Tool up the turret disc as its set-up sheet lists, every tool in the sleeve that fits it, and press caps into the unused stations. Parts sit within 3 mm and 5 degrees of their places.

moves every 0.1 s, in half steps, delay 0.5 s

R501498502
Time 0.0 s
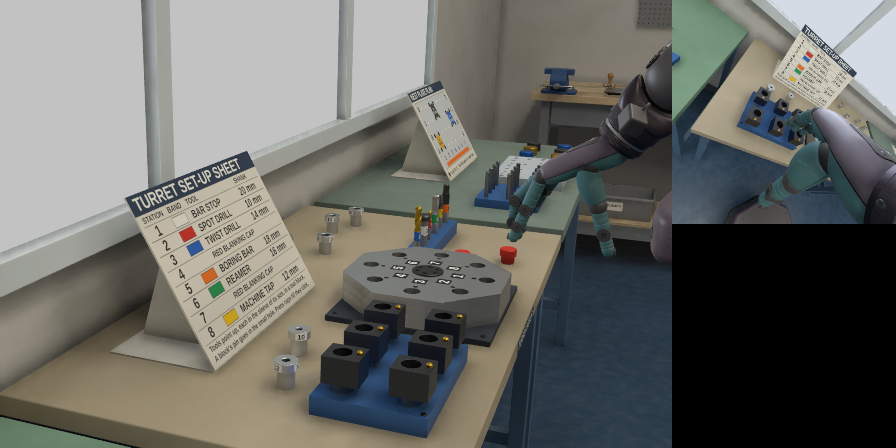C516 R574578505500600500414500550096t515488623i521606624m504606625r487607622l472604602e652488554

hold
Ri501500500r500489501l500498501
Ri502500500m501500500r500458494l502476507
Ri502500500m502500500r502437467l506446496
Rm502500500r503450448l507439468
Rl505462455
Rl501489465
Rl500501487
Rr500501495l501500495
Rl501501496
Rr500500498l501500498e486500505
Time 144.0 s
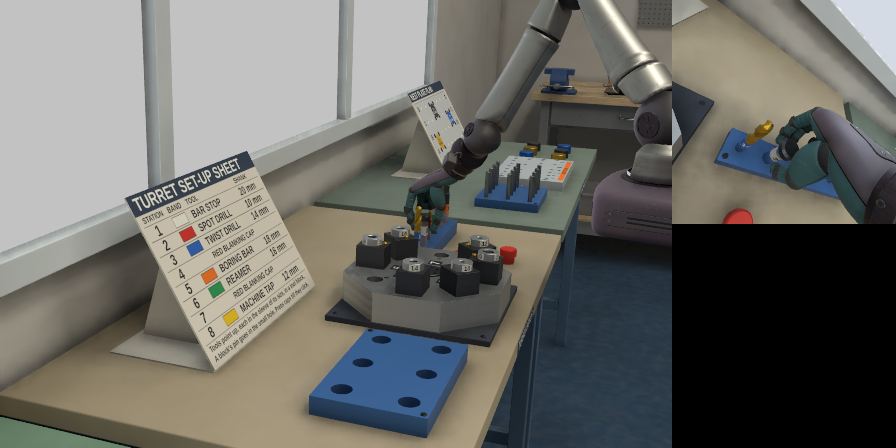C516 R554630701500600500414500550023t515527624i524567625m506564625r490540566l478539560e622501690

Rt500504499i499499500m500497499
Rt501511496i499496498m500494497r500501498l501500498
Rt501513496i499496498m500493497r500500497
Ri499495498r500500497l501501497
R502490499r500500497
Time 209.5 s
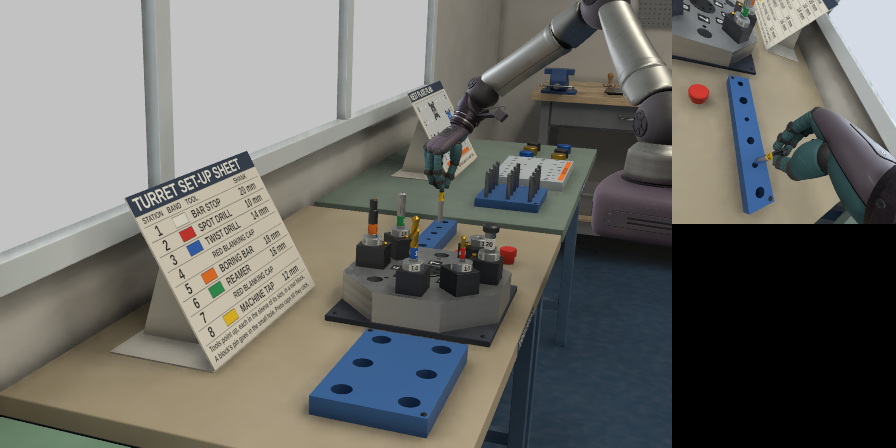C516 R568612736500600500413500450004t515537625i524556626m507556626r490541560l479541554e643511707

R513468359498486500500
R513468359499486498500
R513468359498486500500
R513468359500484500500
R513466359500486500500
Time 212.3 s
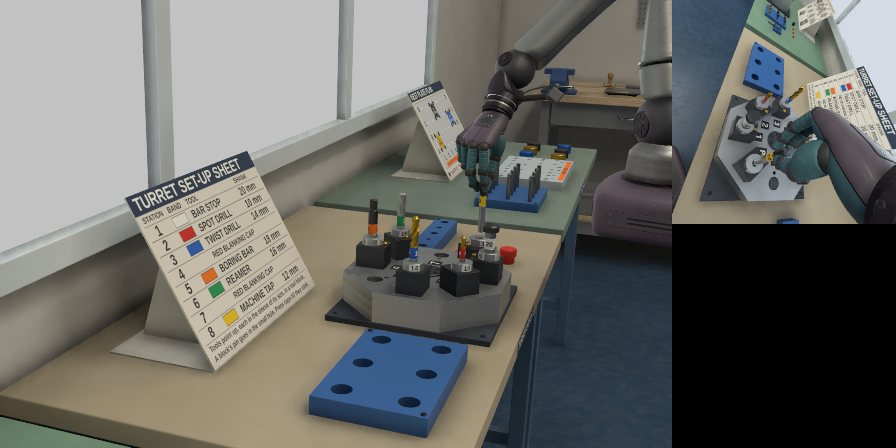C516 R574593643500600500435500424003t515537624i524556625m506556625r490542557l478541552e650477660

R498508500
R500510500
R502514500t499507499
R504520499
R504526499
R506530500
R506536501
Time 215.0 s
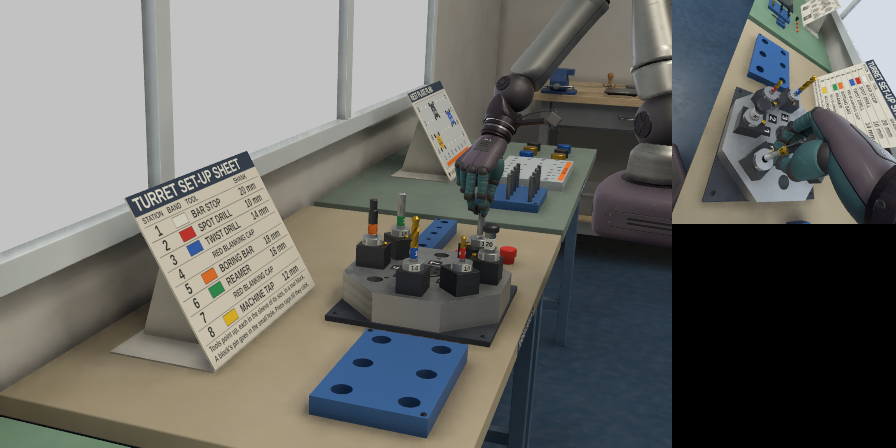C516 R575604643500600500435500424003t514538624i524557625m506554625r490542557l478541552e643483674

R502500500
hold
R501500502
R501500502
R502502500
R502506500
R502510499
R502512500
R502514500
R502514500t503507498i498494498m501500500
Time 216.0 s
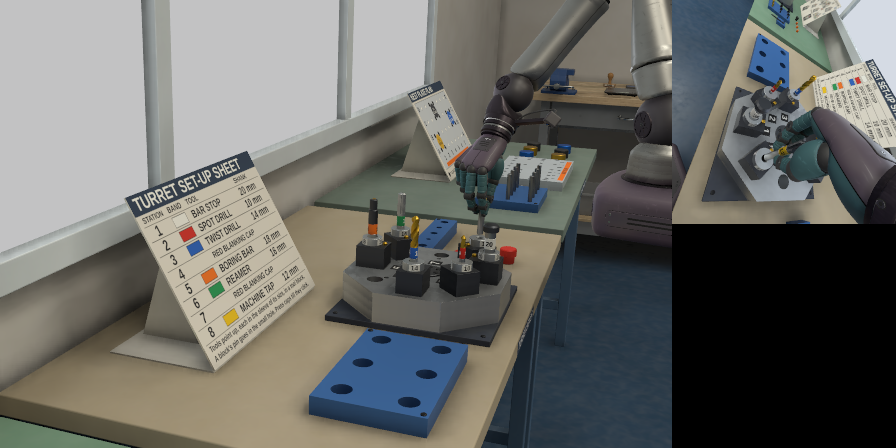C516 R575604643500600500435500424003t514538624i524556625m506554625r490542557l478541552e643483674

R502514499
R502512499
R502512499
R502512500
R502514499
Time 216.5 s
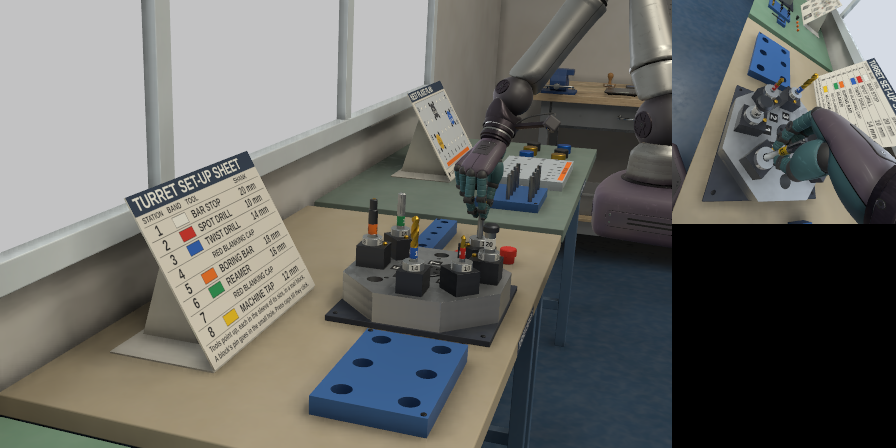C516 R575606643500600500435500424003t514538624i524556625m506554625r490542557l478541552e642484676

R500514500
R500514500
R502512500
R502512499
R502512499
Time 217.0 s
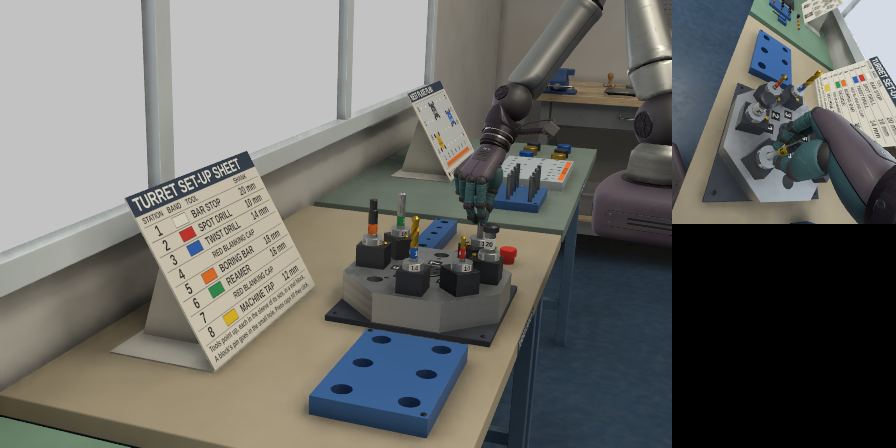C516 R574609643500600500435500424003t515537624i524557625m507555625r490542557l478541552e640486679

R502514499
R502514499
R502510500
R502506500
hold
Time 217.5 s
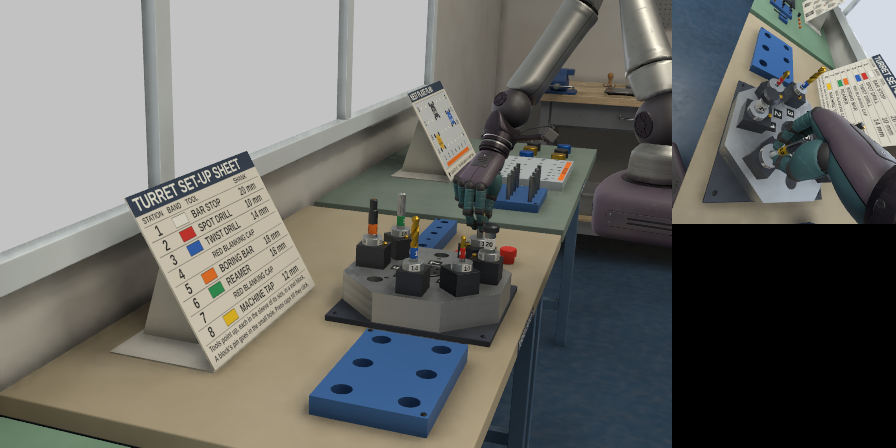C516 R574612643500600500435500424003t515537624i524557625m507555625r490542557l478541552e638489683

hold
hold
Rt502506498i499496498
Rt501502500i500498500
Rt500499500i500501500m500501500
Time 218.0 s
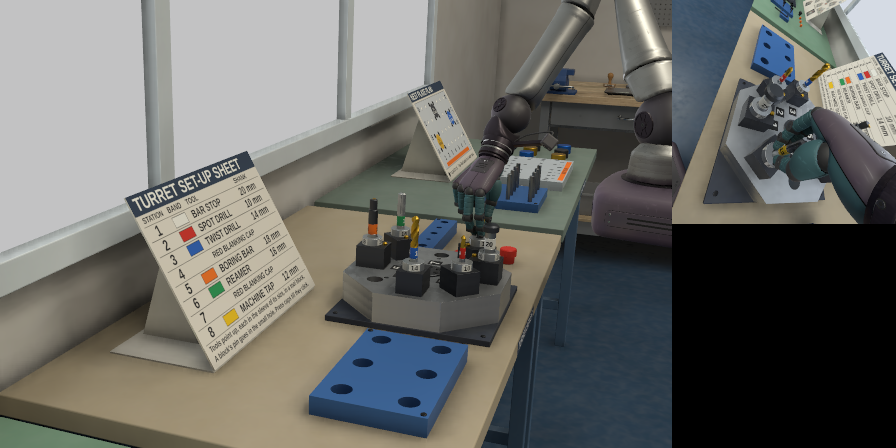C516 R574615643500600500435500424003t515537624i524557625m507555625r490542557l478541552e637491685

Rt500496500i500503500m500503500
Rt500495500i500505500m500506500
Rt500491500i500510500m500512500r500498503l501499502
Ri499507500r500497504l501498503
Ri499503500m500505500r500499506l500499505
Rr500500505
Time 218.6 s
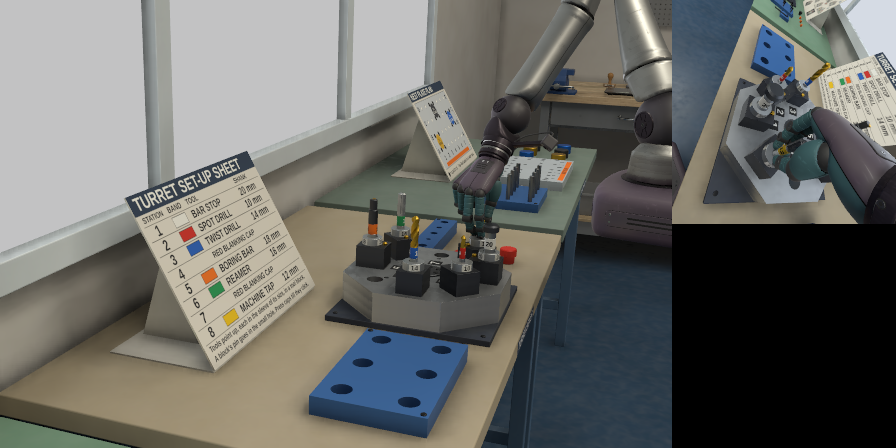C516 R574615643500600500435500424005t515537625i525558626m507555625r490542557l478541552e636491685

Rl500500503
Rr500500502
Rl500500502
hold
hold
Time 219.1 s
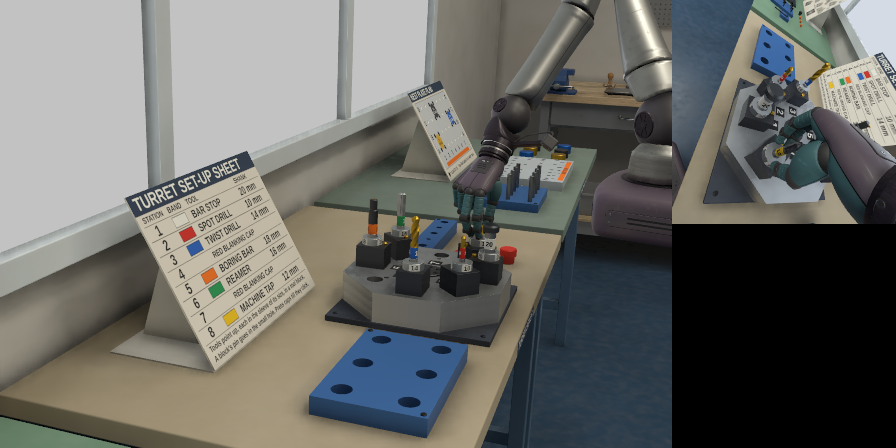C516 R574615643500600500435500424025t515528625i524567626m507567625r490540562l479539556e636491685

R502498499l501500500
R502496499
hold
R502494500
R502480500
R502458500e522464452
R502428500
R502404499t500495500i500505500m500505500
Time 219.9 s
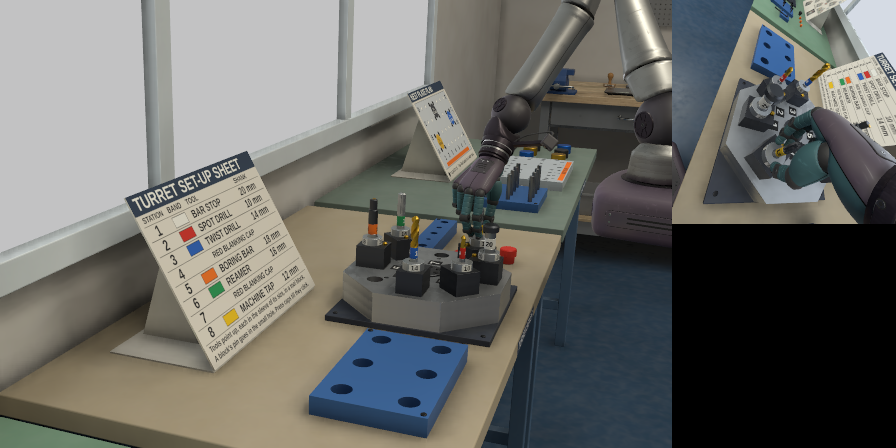C516 R574614643500600500435500424025t515527624i524566626m507567625r490540566l479539559e637491685

R502388500t500488500i500512500m500512500
R504386509500502500500
R503404538498508500500
R503436569498516500500
R502488599498522500500
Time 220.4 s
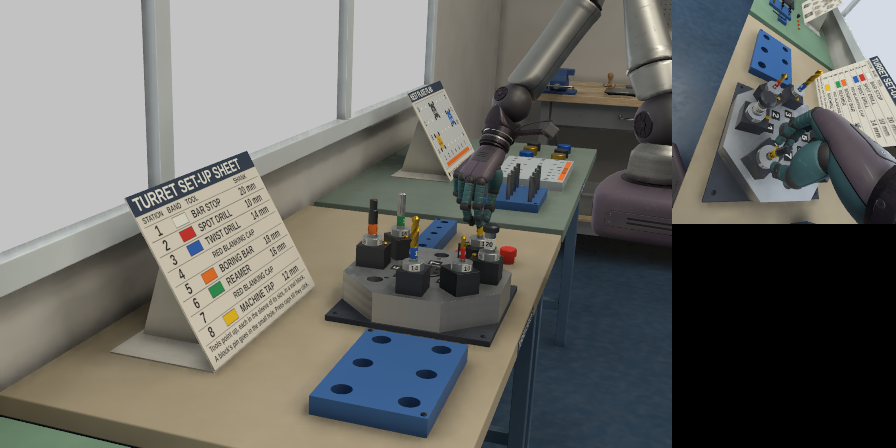C516 R574607643500600500435500424025t515527625i524567626m507567625r490540566l479539559e640486679

R502536616498524500500
R500570622500526500500
R501586620500526500500
R501592618502526500500
R502594614502524500500
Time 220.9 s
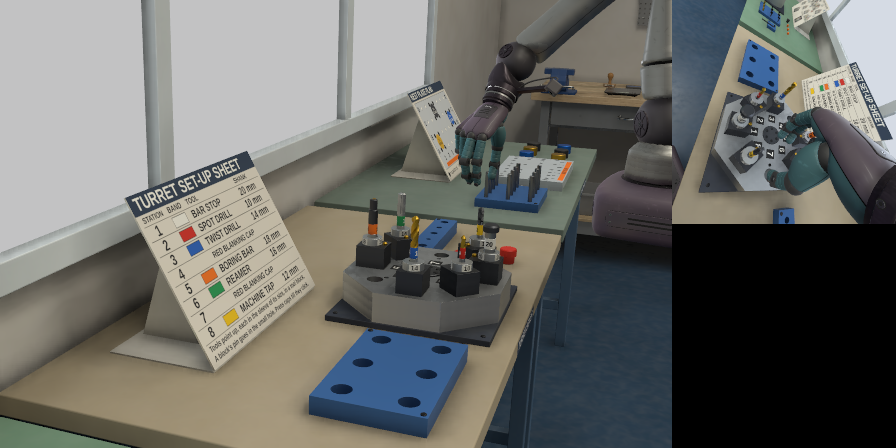C516 R574589649500600500432500427048t515515624i524578626m507578625r490540566l479539559e652476657

R503602604502522499500
R505608588502518499500
R502612565500514500500
R503610544502510500500
R502596523
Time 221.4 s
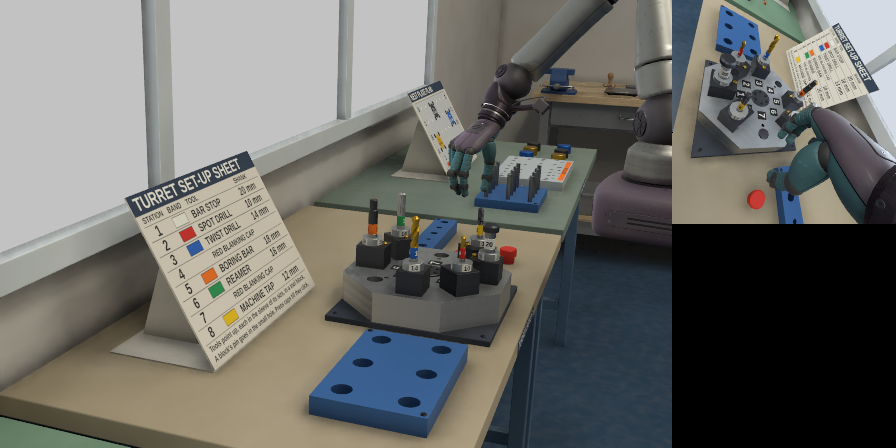C516 R574603673500600499420499440048t515515624i524578626m507579625r490540566l479539559e650483676

R504576509
R501546502
hold
hold
hold
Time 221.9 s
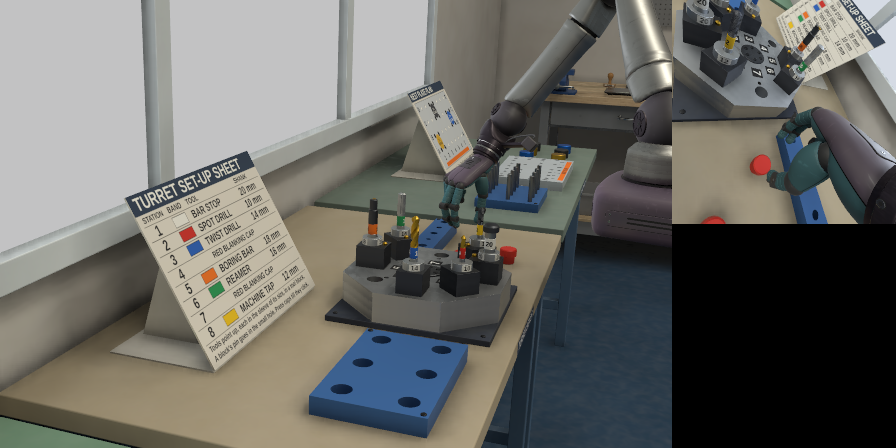C516 R574624689500600499414500450048t515515624i524578626m507578625r490540566l479539559e647499697

hold
hold
hold
R501498496
hold
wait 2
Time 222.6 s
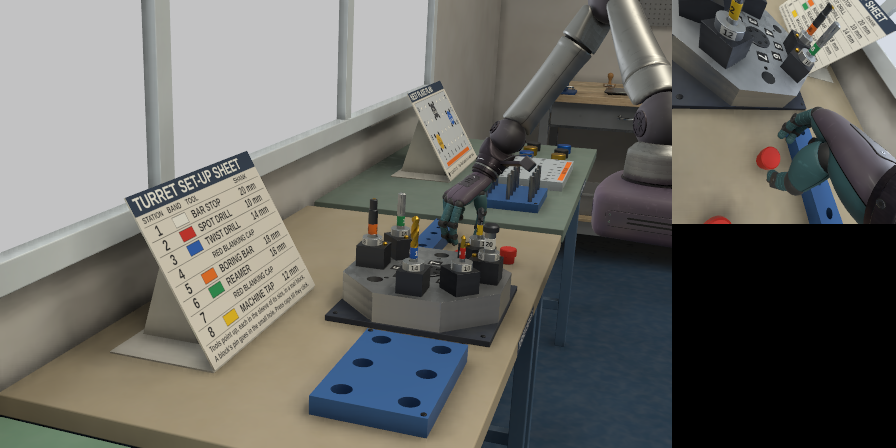C516 R574632689500600500413500450048t515515624i524578626m507578625r490540566l479539559e646507705

hold
R500516500
R498534501
R498546501
R498546500t500506500i500494500m500495500
R500532500
R502518499i500494500m500495500
R502508499t500505500i500493500m500495500
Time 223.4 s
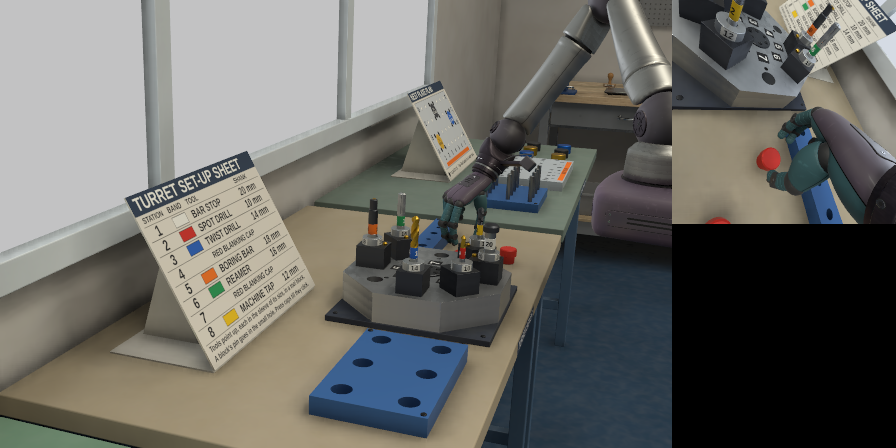C516 R574632689500600500413500450048t515515624i524578626m507578625r490540566l479539559e646508705

Ri500493500m500495500e496502501
Rt500504500i500493500m500495500
Rt500499500i500499499m500498500
Rt501514497i499492498m499495498r500500499l500500499
Rt502528492i498486496m499490496r500500497l500500497
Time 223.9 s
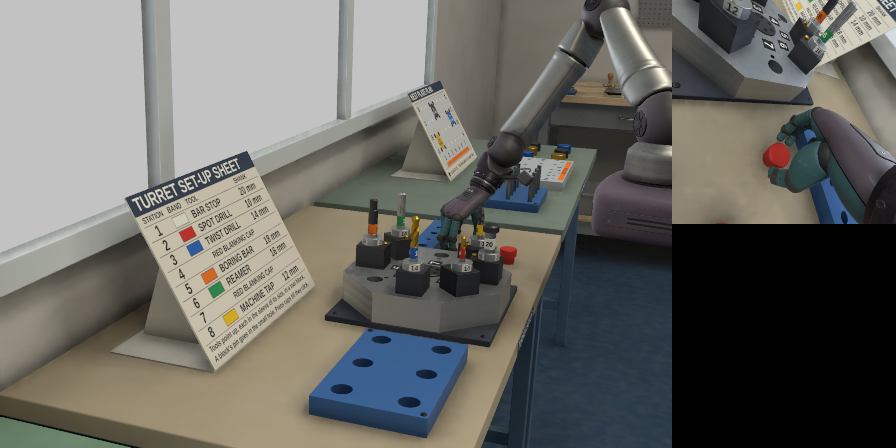C516 R574640689500600500413500450038t515520625i524572626m507574625r490540566l479539559e644515710

Rt504537486i498481494m499485494
Rr500500497l501500497
R500490498t504535487i497480494m500483494r500500497l501501498
R500472498i496480493l501501498
R500446498m500483493r499500497l500500498
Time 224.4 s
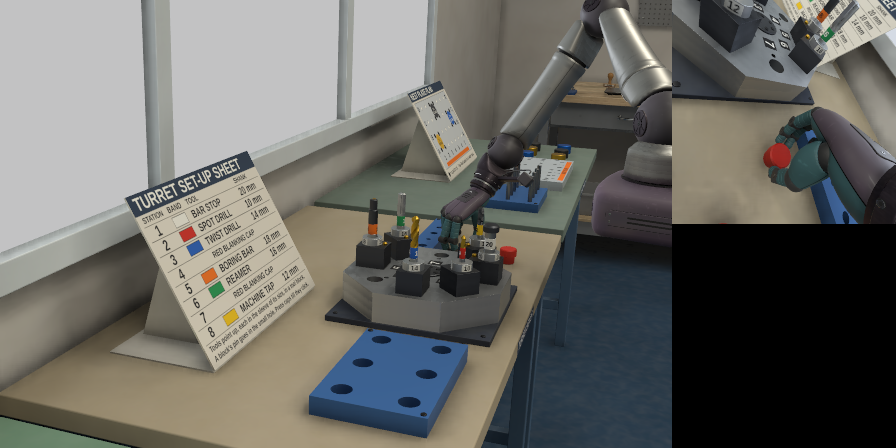C516 R574641689500600500413500450032t515522625i524568626m506569625r490540565l479539559e644515710

R500420498
R500400500r500501497l500500498
R502388500
R499384496e512408410
R495382488r499501499l500501499e510412403
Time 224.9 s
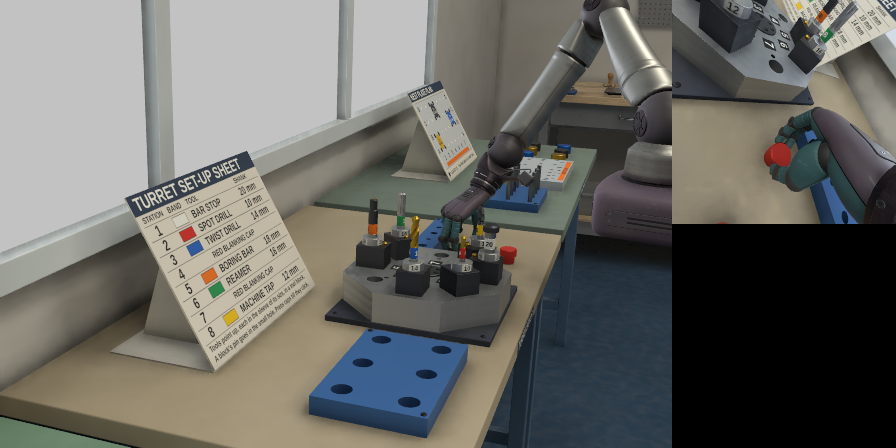C516 R574640689500600500413500450029t515524624i525567626m506569625r491540561l479540555e644514709

R483386471e502422402
R467396450e497432406
R452414428r500501499l500501499e486448416
R439436408e472462431
R427454395e462476445
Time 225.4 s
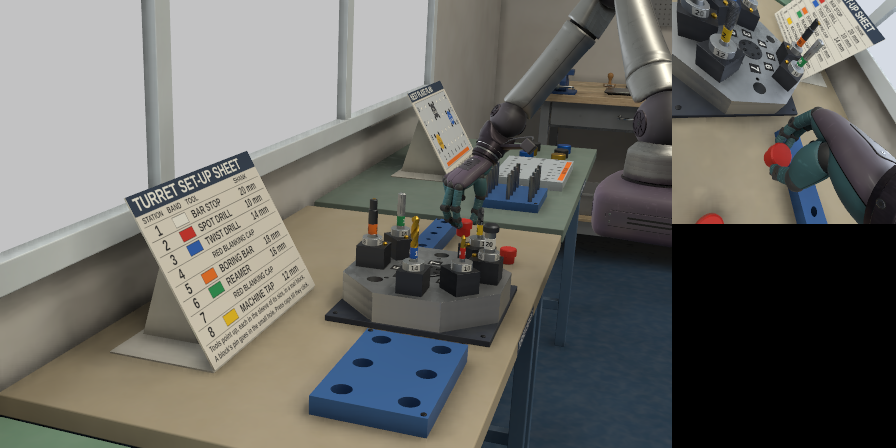C516 R574621690500600501413500450029t515524624i524567626m507568625r491541557l479540552e647498696

R421468387e453484455
R420476385e448490460
R420478383e442494459
R420478383
R420478383
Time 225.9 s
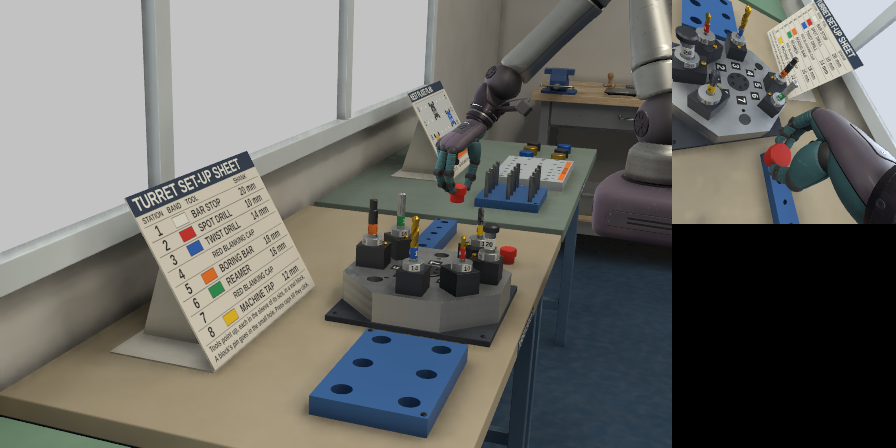C516 R567601680500600501413500450029t515524624i524567626m507568625r490542556l478542551e646485678

R418478383
R420480383
R418482383
R420488383t505535486r500501500
R424506390
